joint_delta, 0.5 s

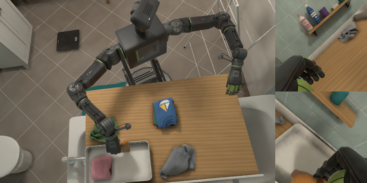R joints 112 60 -100 83 81 -78 40, 555 -400 1029, -13 4 -99, 95 -29 -13, 1, tips 12 34 124, 22 50 126, 1 50 126, -13 48 122, -28 49 109. L joints 51 77 -43 101 106 -45 -26, 520 335 984, 30 -23 -93, -74 56 -37, 46, tips 15 -16 124, 21 -77 125, 4 -77 125, -13 -77 122, -28 -79 110. Torso joints 361. Base. Camera 805 -252 2248, -38 6 -92, 41 90 -11

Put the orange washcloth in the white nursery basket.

R475513494494494509509499t508539480i496477488m503487494r500499500l500500500 L500500500500500500500501t500501500i500499500m500499500r500499500l500500500 B500500500
